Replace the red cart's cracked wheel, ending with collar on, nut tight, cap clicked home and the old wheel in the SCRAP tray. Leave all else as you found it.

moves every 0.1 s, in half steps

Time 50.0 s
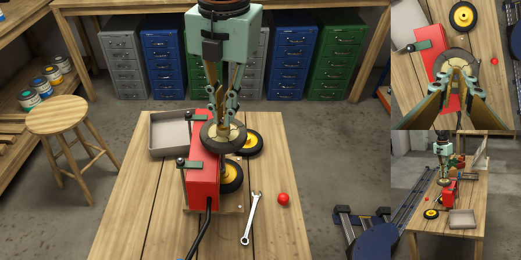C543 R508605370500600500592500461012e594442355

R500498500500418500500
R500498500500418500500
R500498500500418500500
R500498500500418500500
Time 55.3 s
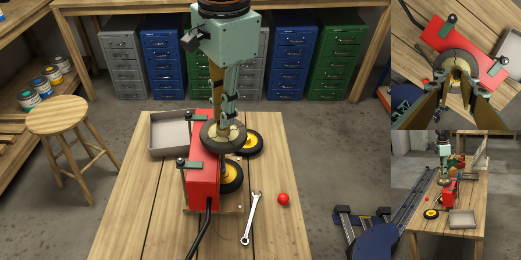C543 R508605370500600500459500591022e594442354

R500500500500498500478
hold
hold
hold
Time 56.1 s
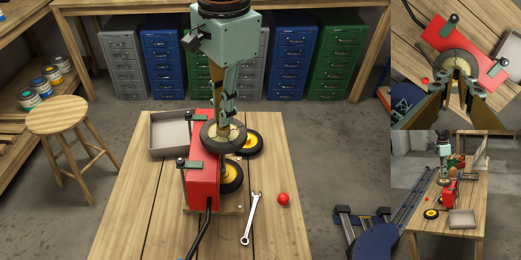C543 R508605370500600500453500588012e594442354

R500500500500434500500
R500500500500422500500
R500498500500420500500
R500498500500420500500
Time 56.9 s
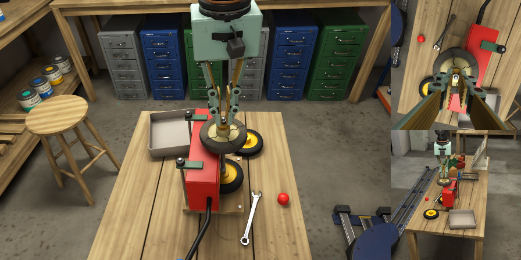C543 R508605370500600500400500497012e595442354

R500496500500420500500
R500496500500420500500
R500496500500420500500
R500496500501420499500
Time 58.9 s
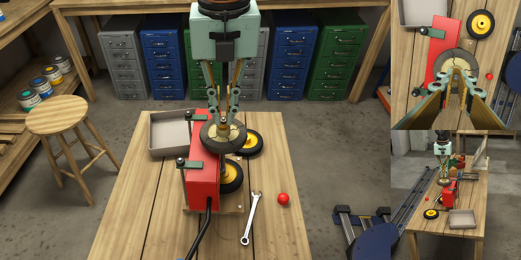C543 R508605370500600500600500495012e595442355

R500496500500420500500
R500496500500420500500
R500496500500424500500
R500500500500450500500
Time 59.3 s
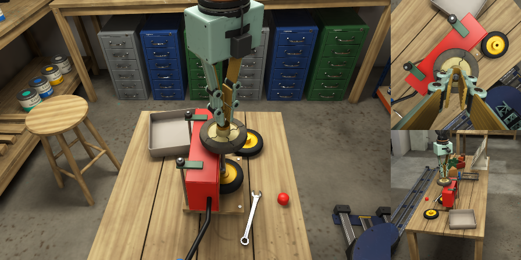C543 R508604370500600500582500557012e595441355

hold
hold
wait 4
R500502500
hold
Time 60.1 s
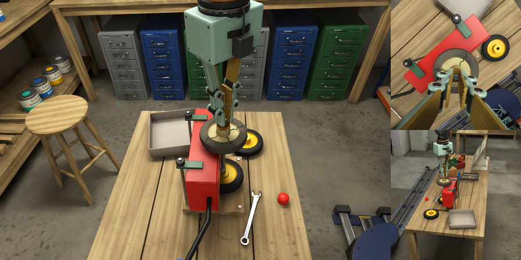C543 R508604370500600500581500559012e595442355

hold
hold
R500484500
R503468500
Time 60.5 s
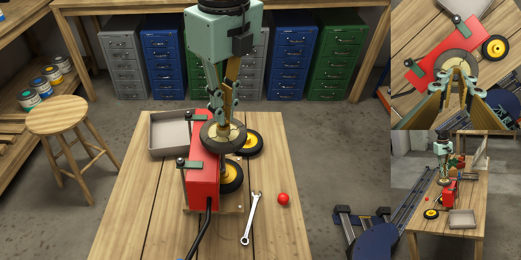C543 R508604370500600500581500559012e595441354

R511454503500502500500
R517454509500508500500
R532462516500518500500
R545472520499526499500
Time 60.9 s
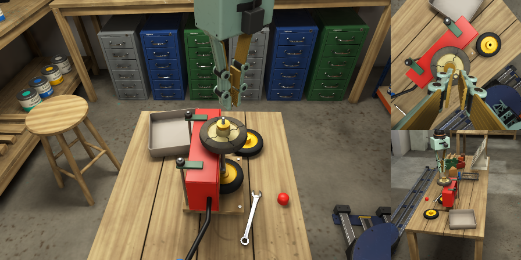C543 R513594373499600500586501551012e603436354

R549486522499532499500
R545496520500536497500
R545504520500536497500
R544508519500536497500
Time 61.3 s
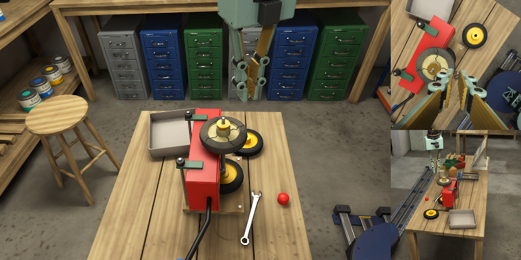C543 R523593377499600499596501526012e610432356

R542514520501536499500
R541522519501536499500
R539524517501536499500
R537526517501536499500
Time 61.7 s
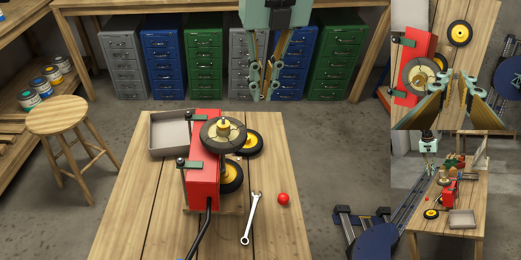C543 R532598381499600500600501499012e614430358

R534530514501536499500
R532532516500536497500
R530534513500536500500
R528538511500536500500
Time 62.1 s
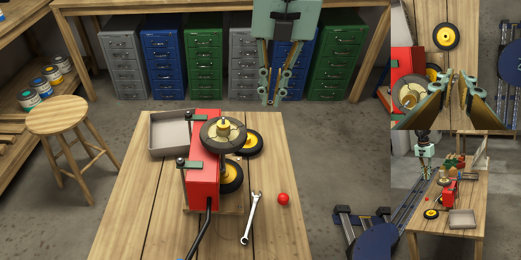C543 R538604384500600500597500475012e613431361

R527540510501536499500
R524542513501536499500
R520544511500536500500
R520542509500536500500
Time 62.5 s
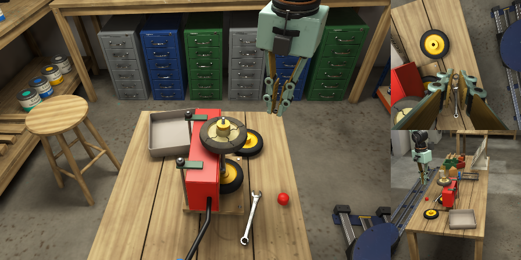C543 R544614387500600500584500446012e610433364

R518544507500536500500
R518546507501536499500
R516546507500536500500
R514544506500536500500
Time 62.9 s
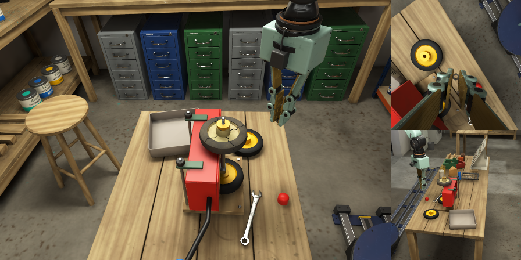C543 R548624388500600500566500425012e605437368

R511546506500536500500
R510548504500536500500
R510548504500536500500
R510546504501536501500
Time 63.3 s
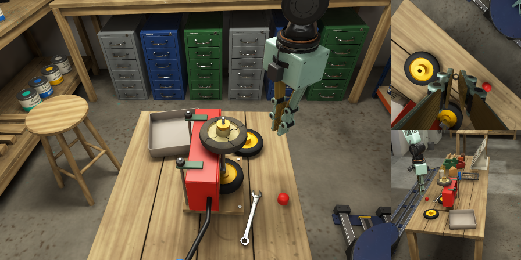C543 R550635389500600499543499410012e598443372

R508546503503536500500
R507548501500536500500
R506548503500536500500
R504548504500536500500
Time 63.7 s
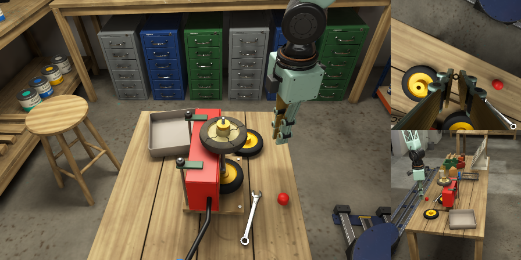C543 R551645390500600500516500401012e591449375

R504548501500536500500
R504550501501536501500
R504558501501536501500
R503564500501532501500
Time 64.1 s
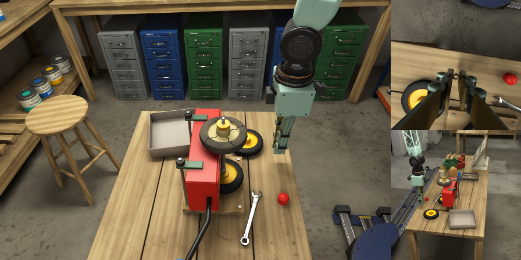C543 R552658390500600500489500401012e582457378

R501564501500522500500
R501556501500510500500
R501542501501504501500
R500524500501502501510
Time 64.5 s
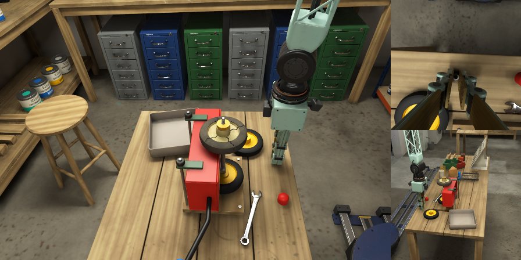C543 R552669390501600500481500402012e574468382

R501508499
hold
R500502500
hold
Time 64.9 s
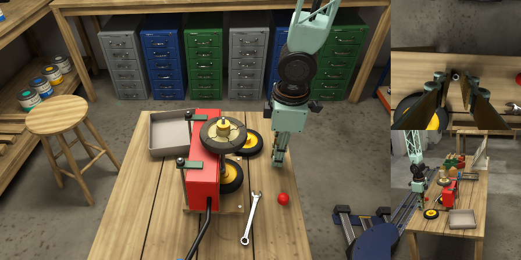C543 R552669390500600500481500402022e573468382

hold
R500482500
R499462499
R496442499500506503503
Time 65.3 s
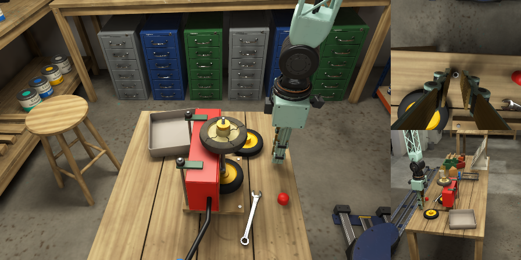C543 R552664390500600501480500402022e576465381

R490438499499514504505
R492442497496524504500
R489450497496532504505
R490456499494536503500
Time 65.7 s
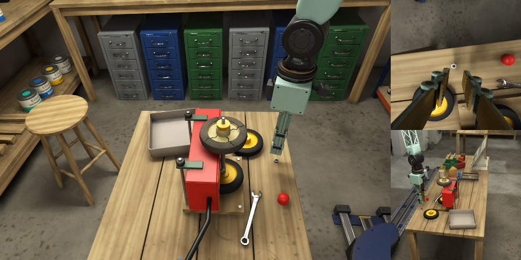C543 R550653390496600499465498406030e585455378

R490460499493538501500
R490462499490536501500
R489462497489536503505
R489460497490536504500
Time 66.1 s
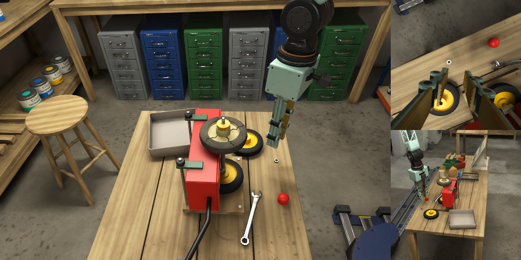C543 R548644389494600495440492420035e592449378

R489462497490536504500
R490462496489534503500
R489462497486534503505
R489462497486534503500
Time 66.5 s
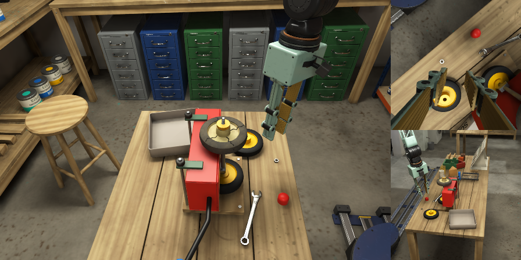C543 R546634388489599488419484443040e599444378

R487464499487534504500
R487462496486534506500
R487464496484534504505
R487462496483534503500
